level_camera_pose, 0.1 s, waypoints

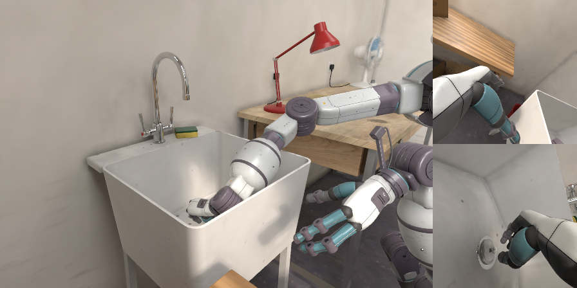R -48 657 911, 13 83 54, -88 -16 45, 19, tips 20 35 153, 30 78 155, 6 71 153. L 201 369 523, -72 56 40, 40 -13 91, 119, tips 21 13 152, 30 -130 154, 6 -130 154. Camera 1267, 0 35 94, 100 0 0
R488664478513583554412484545019t500500500i500500500m500500500 L550592381428556540540487591119t500500500i500500500m500500500

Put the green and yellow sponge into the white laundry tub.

R488660478513583554412484545033t501493500i500507499m500513501 L550592381427556540539487591119
